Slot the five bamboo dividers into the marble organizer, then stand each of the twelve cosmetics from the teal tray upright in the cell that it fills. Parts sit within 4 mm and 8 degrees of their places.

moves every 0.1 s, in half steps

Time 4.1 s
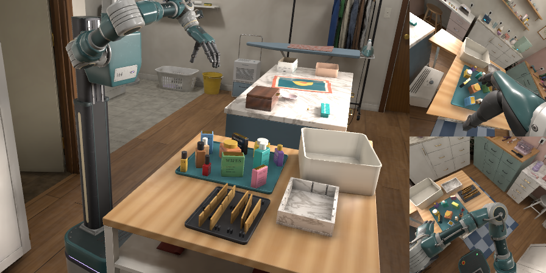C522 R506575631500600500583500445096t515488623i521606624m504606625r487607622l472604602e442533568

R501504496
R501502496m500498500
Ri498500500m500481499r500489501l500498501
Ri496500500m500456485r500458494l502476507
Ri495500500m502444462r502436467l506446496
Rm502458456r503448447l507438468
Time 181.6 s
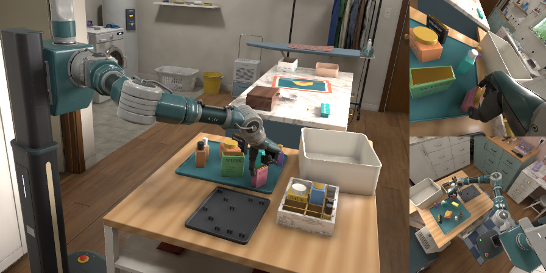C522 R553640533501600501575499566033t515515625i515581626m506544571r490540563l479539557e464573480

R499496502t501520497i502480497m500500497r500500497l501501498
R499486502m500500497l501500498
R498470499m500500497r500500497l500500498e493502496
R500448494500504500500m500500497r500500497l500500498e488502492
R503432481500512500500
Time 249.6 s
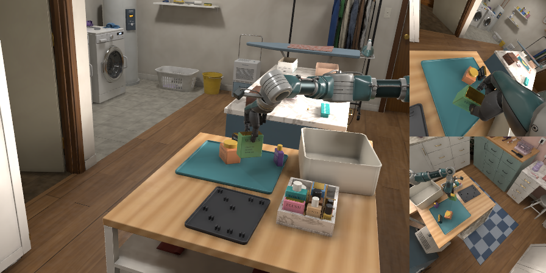C522 R546614539497600504473496596019t515522624i515569625m506544564r490541557l478541552e614580558

R598478432500448497500m500501499r499501499l500501499e542454626
R602496430498446496500
R601504428498444496500
R599504427498444496500
R601504426498442496500
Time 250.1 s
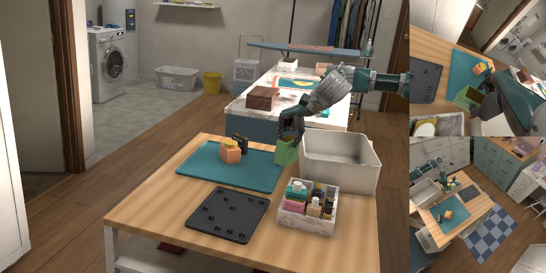C522 R573612522497600502431496572019t515522624i515569625m506545563r490542556l478542551e619575573

R599504427500444497500
R591502433500448497500
R578502440500456497500
R552506458500468497500
R528512474500482497500
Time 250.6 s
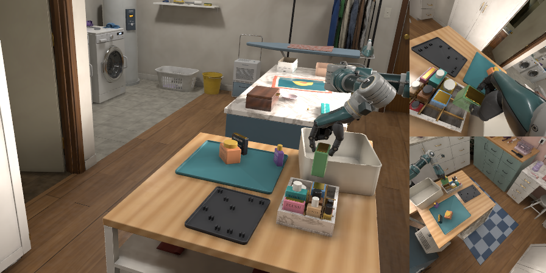C522 R594613509497600502409496541019t515522624i515569625m506545563r490542556l478542551e620575575

R509510487
R501504493498498499500
hold
hold
Rt502519496r500501499
R497500495
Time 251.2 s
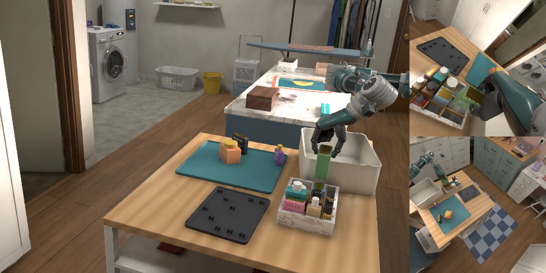C522 R595613508498600501408497540019t515522624i515569625m506545563r490543556l478542551e620575575

R494502492
R492502491
hold
R495500493
hold
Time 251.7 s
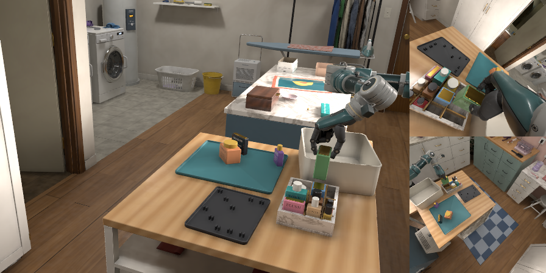C522 R594614507498600501408497540019t515522624i515569625m506545563r490543556l478542551e619576574

hold
R500504500498498499500
R503508503
R504514501
R501524498
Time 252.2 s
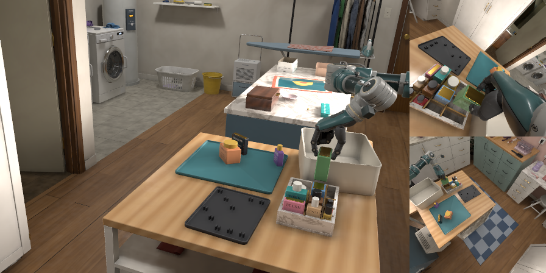C522 R595615508498600500408498539019t515522624i515569625m506545563r490543556l478542551e620575575

R497540497
R497550497
R497544497
R498532496
R498516496
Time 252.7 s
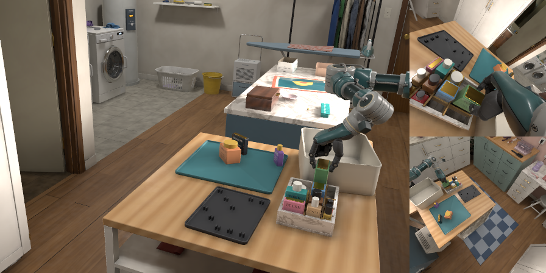C522 R595625508498600500408498539019t515522624i515569625m506545563r490543556l478542551e620576576

R497506495
hold
R497502497
R497502497
R497506497
R497510497497500500500
R497514497
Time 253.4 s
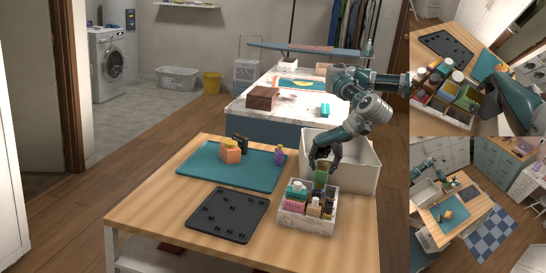C522 R595627508498600499408499539019t515522624i515569625m506545563r490543556l478542551e621576576

R497514497
R497514495
R497512495
R497512497
R497512497
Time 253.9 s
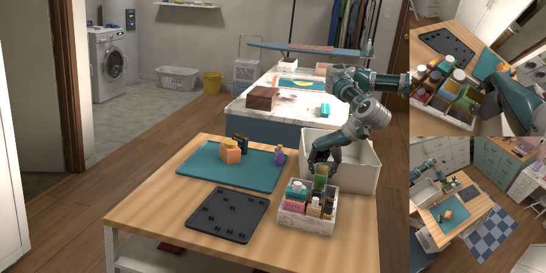C522 R595630508498600499408499539019t515522624i515569625m506545563r490543556l478542551e621577576

R497512497
R497514495
R498514496
R497514497
R497514497
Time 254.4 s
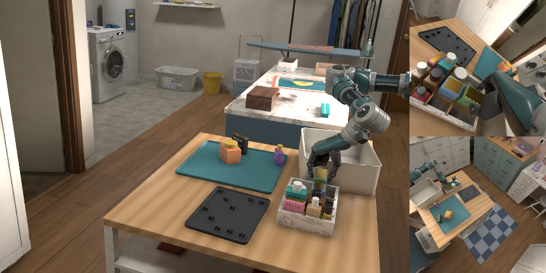C522 R595633508498600499408499539019t515522624i515569625m506545563r490543556l478542551e621577576

R497514497
R498512496
R498512496t503519495i502482495
R497514497
R497514497
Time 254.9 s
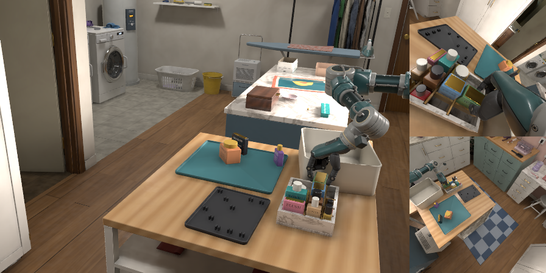C522 R595636508498600499408499539019t516522624i515569625m506545563r490543556l478542551e621578576

R497514497
R500502494
R498500496
hold
hold
hold
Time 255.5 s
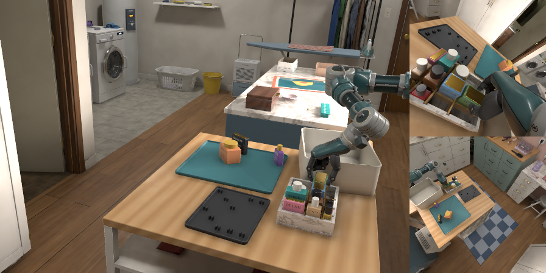C522 R595636508498600499408499539019t516522624i515569625m506545563r490543556l478542551e620578576

hold
Rt500513497i502487497
R495502496t500504499i500496499
Rt500499500i500501500
Rt500499500i500502500
Rt500498500i500502500
Rt500498500i500502500
Rt500496500i500505500m500499502r500499502l500499501
Rm500499506r500498504l500498504
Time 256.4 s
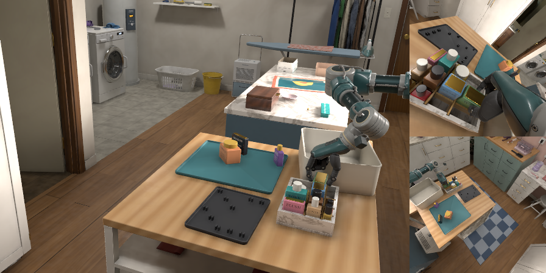C522 R595636508498600499408499539025t516518624i514573625m506544563r490543556l478542551e620578576

Rt500498500r500498507l501497504
Rt499500500m500500506l501499505
R497500497m500500506
R498490496t500501500r500500502l501500503
R497476500t500497500i500503500r500500502l500500502
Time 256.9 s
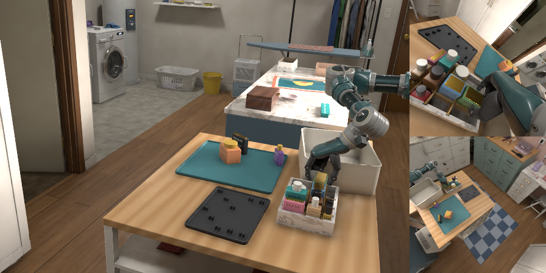C522 R595635508498600499408499539027t515517624i514576625m506543573r490541563l479539557e620578576

R491456511502502501500t500492500i500509500r500500502l500500502
R481442526502506501500t500486500i501514500r500500502
R466446552500510500500t500483500i500517500
R451464579500514500500t500485500i500514500
R442482595500516500500
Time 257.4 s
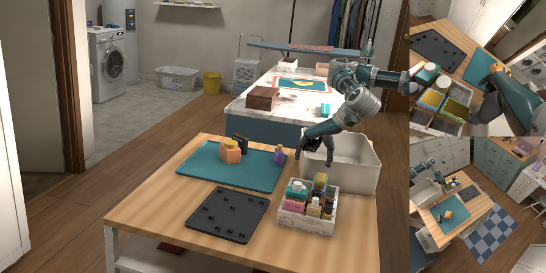C522 R588623519498600499411498545055t515499625i515596626m506543574r490541566l478539559e625572584

R440494601500518500500
R437498604500518500500
R437500604502518501500e578446575
R436498606502520501500e573454565
R437498604502520501500e568462559
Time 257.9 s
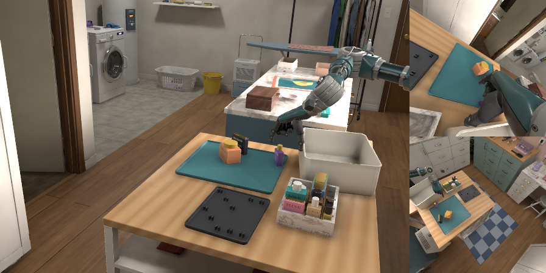C522 R573622547498600500419499559061t515495624i515599625m506543574r490541566l478539559e635564596

R437500607502518501500
R437500607502518501500
R437500607502518501500
R437502604502518501500
R437510604502518501500
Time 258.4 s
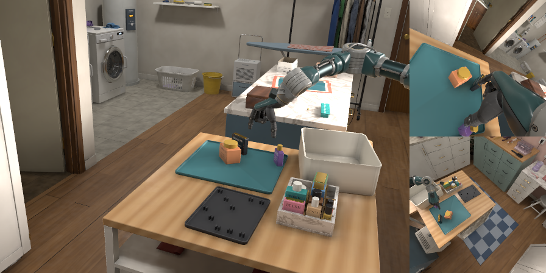C522 R557623575499600500430499572061t515495624i515599625m506543574r490541566l478539559e639561599

R438522603502518501500
R445538592502518501500
R453546576502514501500
R467538548502508501500
R482524524502504501500
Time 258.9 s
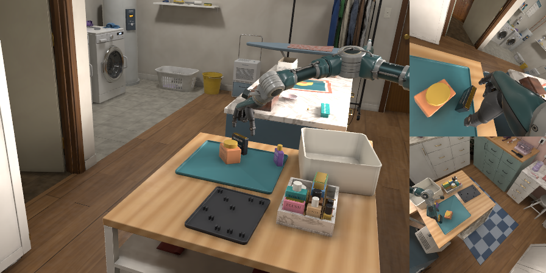C522 R544631597499600500440499580061t515495624i515599625m506543574r490541566l478539559e635564595

R493512505502502501500
hold
hold
hold
R497502497
R497502497
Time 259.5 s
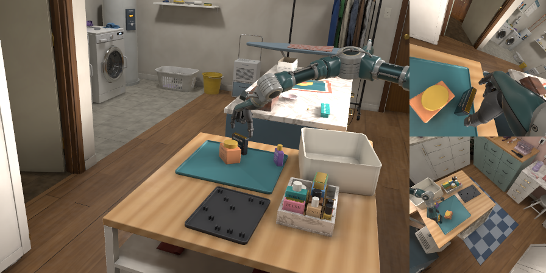C522 R543633598498600501441499581061t515495624i515599625m506543574r490541566l478539559e634565595

hold
R498502496
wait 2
R497502497
R497508497
R495518496
R495530496
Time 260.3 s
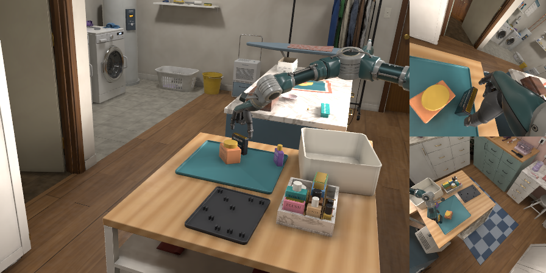C522 R543635598499600501441499581061t515495624i515599625m506543574r490541566l478539559e634565594

R495536496
R498530496
R498518496t500503500i500498500
Rt500505500i500495500
R498502499
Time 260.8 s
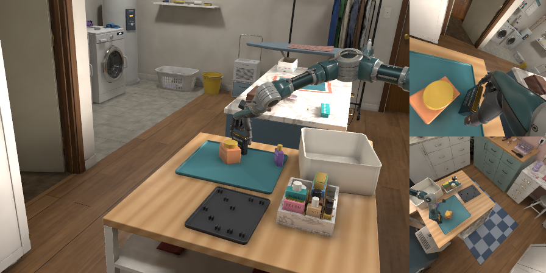C522 R543641598498600501441499581055t515499625i515595626m506543574r490541566l478539559e632567593

Rt500504500i500496500
Rt500504500i500496500
Rt500505500i500496500
Ri500496500
Rt500499500i501500500
Rt500506500i501494500
Rt501514500i501486500m500500497r500500497l501500498
Rt501521500i501481500
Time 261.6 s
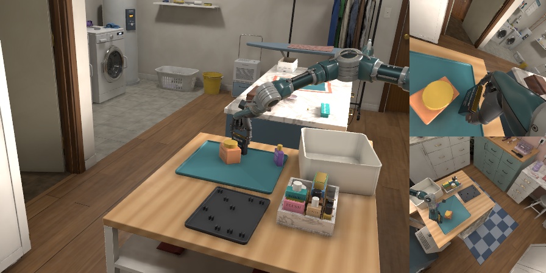C522 R543641598498600501441499581048t515504624i515589625m506543573r490541565l478539559e632566593

R498490496m500500497r500500497l501501497
R500476494t501521499i501480499m500500497r500500497
R503450490500496500500i501479499m500500497l501500498
R508430481500488500500m500500497r500500497l500500498e552468547
R524416457500474500500m500500497l500500498
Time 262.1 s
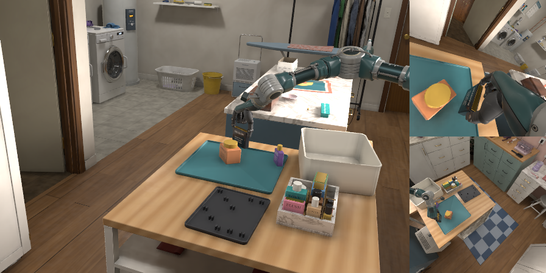C522 R544631597498600501439498579046t516505625i515589625m506544568r490541561l479540555e635564596

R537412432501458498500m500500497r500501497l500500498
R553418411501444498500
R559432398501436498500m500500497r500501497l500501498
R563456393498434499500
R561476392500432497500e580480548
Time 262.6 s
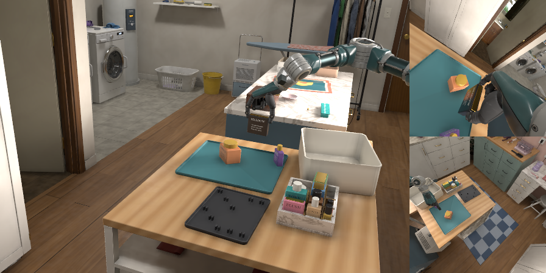C522 R558612575498600500409498542046t516505625i515589625m506544564r490542557l478541552e648556605

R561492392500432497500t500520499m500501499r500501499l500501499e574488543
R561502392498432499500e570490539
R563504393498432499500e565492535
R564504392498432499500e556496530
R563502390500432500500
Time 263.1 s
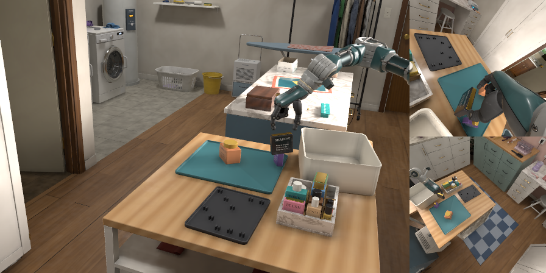C522 R575611549498600500402498483027t515518624i516574625m506545563r490542556l478542551e653557608

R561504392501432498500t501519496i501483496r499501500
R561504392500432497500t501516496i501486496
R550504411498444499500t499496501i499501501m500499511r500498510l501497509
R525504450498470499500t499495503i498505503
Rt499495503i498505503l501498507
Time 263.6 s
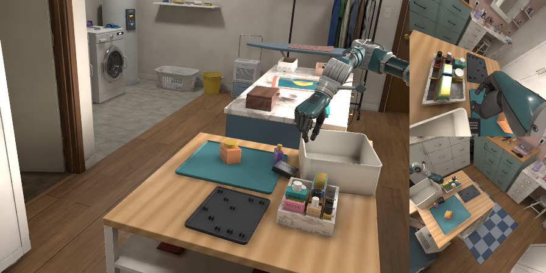C522 R588611527499600499421498439011t515528624i516564624m506543571r490540563l479539558e649558606

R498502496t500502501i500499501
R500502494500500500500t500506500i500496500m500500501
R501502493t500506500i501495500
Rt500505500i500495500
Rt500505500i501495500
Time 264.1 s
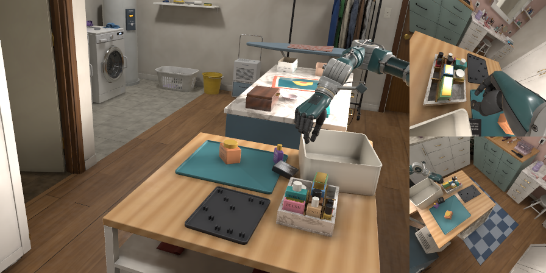C522 R589611527499600499421498438004t515533624i516561625m506543574r490540566l479539560e649558606

Rt500505500i501495500
Rt500505500i501495500
Rt500505500i500495500
R497502500t500495500i499505500
R494502510500496500500t500488500i499512500
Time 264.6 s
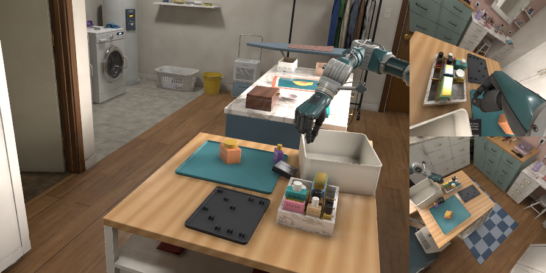C522 R589611527499600499421498438000t515539625i516555626m506543574r490540566l479539560e649558606

R488504526499490502500t500482500i499517500
R481512552499482502500t500481500i499518500
R475524576499476502500t499481500i499518500
R470542590497472503500t500481500i500518500
R468556589497470503500t500481500i500518500
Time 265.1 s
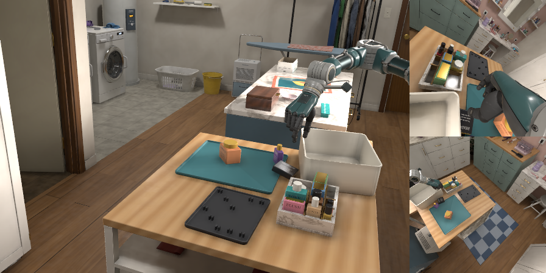C522 R584616542498600497433496426035t515512625i515582626m506543574r490540566l479539560e657559611

R473566574497474503500t500486500i500514500
R483568551499482502500
R491570526502490501500
R495568509
R497562500
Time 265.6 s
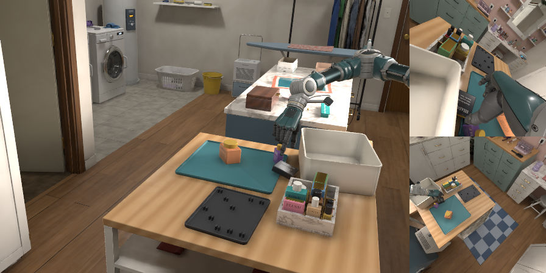C522 R579633555497600495444494417057t515498625i515596626m506543574r490540566l479539560e658568613

R500550497
R500536497
R498522499
hold
R498502496
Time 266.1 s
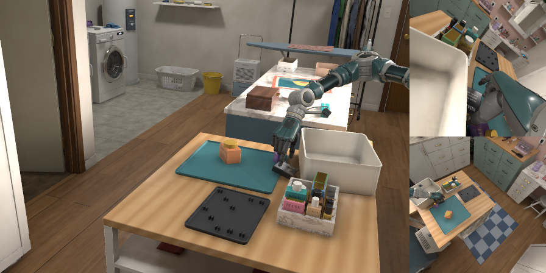C522 R579642555497600495444494417057t515498625i515596626m506543574r490540566l479539560e656570612

hold
hold
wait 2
R500500500
hold
hold
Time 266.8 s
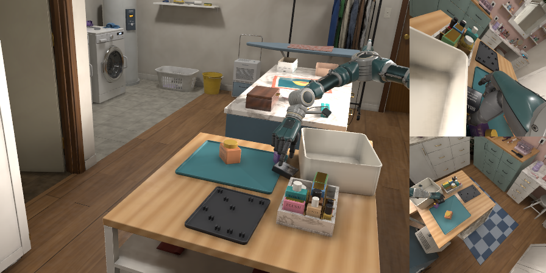C522 R579641555497600495444494417057t515498625i515596626m506543574r490540566l479539560e656570612

R500500497
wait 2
R498504496
R495510496
R495520496
R498528496498500499500
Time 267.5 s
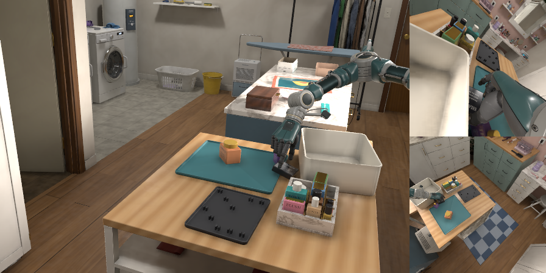C522 R579644555497600495444494417057t515498625i515596626m506543574r490540566l479539560e655570612

R500530497
R500528497
R500522497
R498514496
R500508497
